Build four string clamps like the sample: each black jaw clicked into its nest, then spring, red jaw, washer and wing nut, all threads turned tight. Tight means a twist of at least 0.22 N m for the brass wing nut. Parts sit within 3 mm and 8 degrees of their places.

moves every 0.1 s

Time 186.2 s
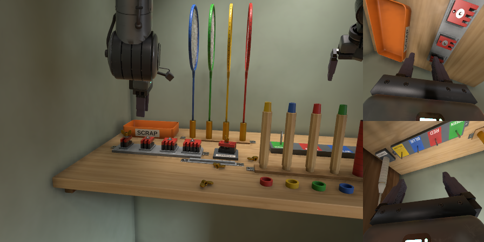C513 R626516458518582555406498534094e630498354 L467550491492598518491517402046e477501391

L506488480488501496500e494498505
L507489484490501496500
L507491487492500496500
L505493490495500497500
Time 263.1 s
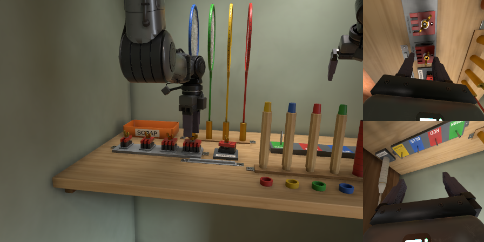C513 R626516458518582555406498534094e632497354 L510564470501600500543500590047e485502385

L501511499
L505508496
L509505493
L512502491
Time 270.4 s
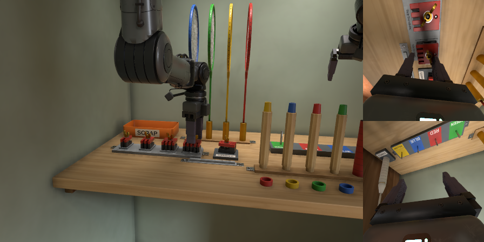C513 R626516458518582555406498534094e631498354 L512569468500600500543500590047e484502384

L501500503
L492500515
L490500515
L493500509
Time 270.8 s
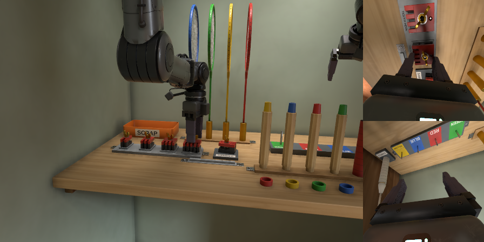C513 R626516458518582555406498534094e631498354 L512569471500600500543500590047e484501387

L496501502
hold
hold
L500499500500500500460
L500500500500500500460
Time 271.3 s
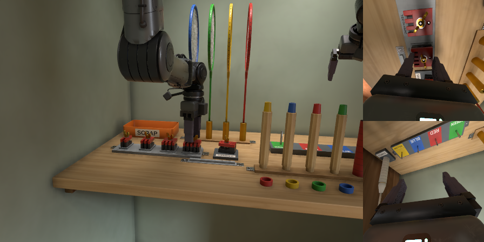C513 R626516458518582555406498534094e631498354 L511569472500600500543500590047e484501387

L500500500500500500460
hold
L500500500500500500463
L500500500
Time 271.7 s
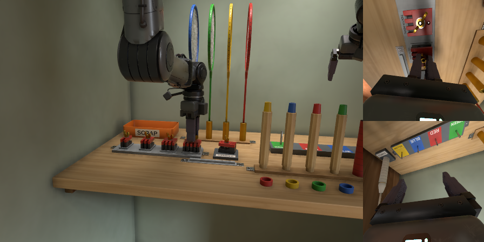C513 R626516458518582555406498534094e631498354 L511569472500600500543500590013e484501387

hold
hold
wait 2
L500500500500511500500
L500500500500521500500
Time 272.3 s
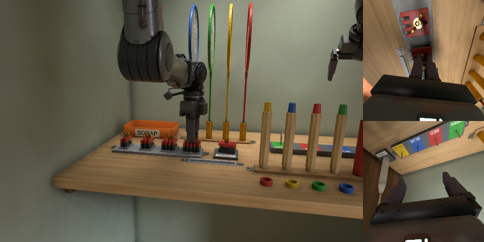C513 R626516458518582555406498534094e631498354 L511569472500600500549500587012e484501388

L500500500500524500500
L500500500500525500500
L500500500500526500500
L500500500500525500500
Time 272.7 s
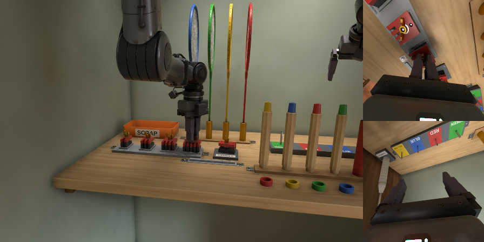C513 R626516458518582555406498534094e631498354 L511569472500600500581500559012e483501390

L500500500500525500500
L500500500500525500500
L500500500500519500500
L500500500500512500500
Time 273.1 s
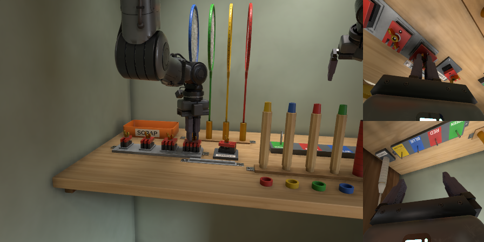C513 R626516458518582555406498534094e631498354 L511569472500600500594500534012e482501392

L500500500500510500500
L500500500500510500500
L500500500500510500500
L500500500500510500500
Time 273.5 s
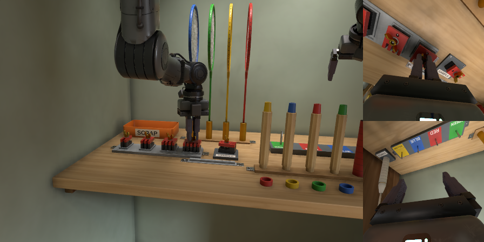C513 R626516458518582555406498534094e631498354 L511569472500600500598500520012e481500393

L500500500500510500500
L500500500500510500500
L500500500500510500500
L500500500500510500500
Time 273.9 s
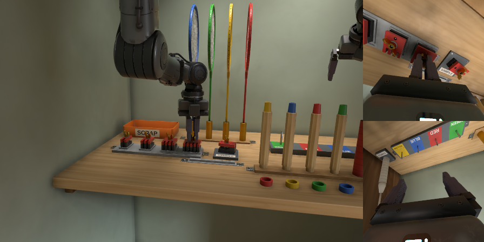C513 R626516458518582555406498534094e631498354 L511569472500600500600500508012e481500394

L500500500500498500500
L500500500500494500500
hold
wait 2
L500500500500499500519
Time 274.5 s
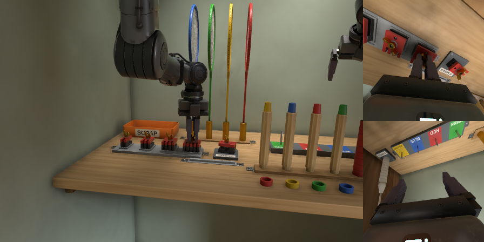C513 R626516458518582555406498534094e631498354 L511569472500600500599500511013e481500394

hold
hold
hold
hold
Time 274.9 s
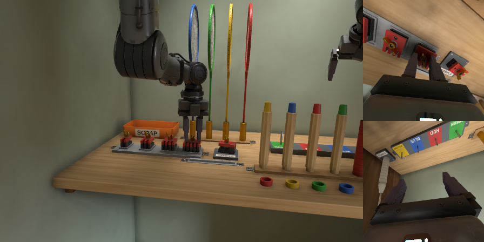C513 R626516458518582555406498534094e631498354 L511569472500600500599500512032e481500394

hold
L500498500
L500493500
L499487499
L497481496
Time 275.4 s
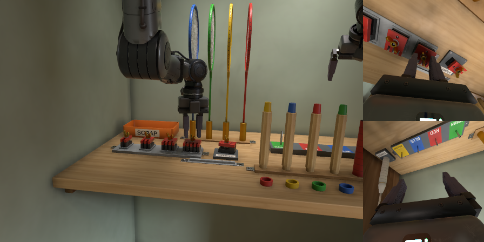C513 R626516458518582555406498534094e631498354 L510565472500600500599500512032e483501392

L495481494
L497489496e510502489
Le501501490
hold
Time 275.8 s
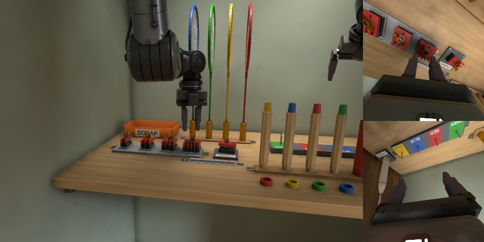C513 R626516458518582555406498534094e631498354 L509560470500600500599500512032e488501388

Le497501494
L500500500500500500540
L495492494500500500540e502502487
L488478486500500500540
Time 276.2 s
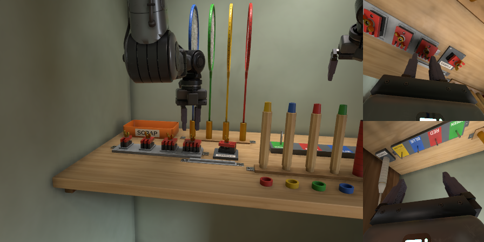C513 R626516458518582555406498534094e631498354 L508559470500600500599500512033e488502384

L483474480500500500540
L481478479500500500540
L484484483500500501532
L489489488
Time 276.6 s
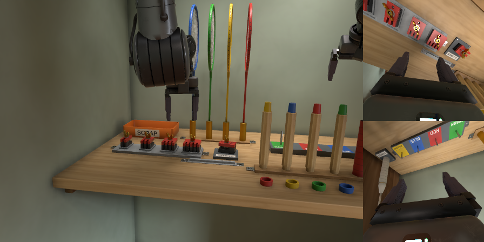C513 R626516458518582554406498534094e630498354 L501549461500600500599500512076e493502374

L494494493
hold
hold
hold
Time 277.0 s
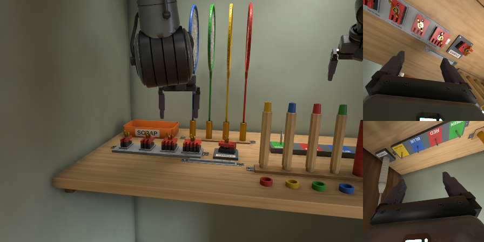C513 R626516458518582555406498534094e631498354 L499547459500600500599500512094e493502372

hold
L500500500
hold
hold
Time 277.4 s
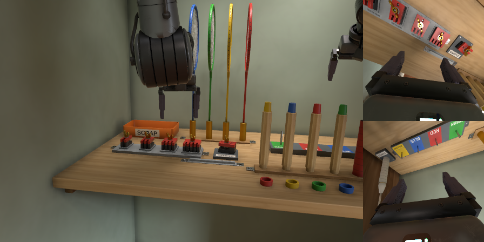C513 R626516458518582555406498534094e631498354 L499547459500600500599500512094e493502372

hold
hold
hold
hold
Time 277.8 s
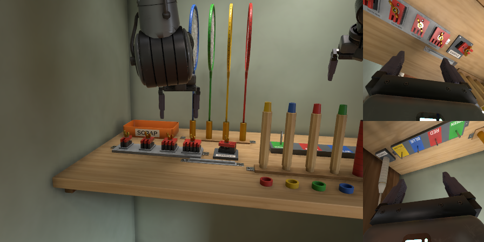C513 R626516458518582555406498534094e631498354 L499547459500600500599500512094e493502372

done
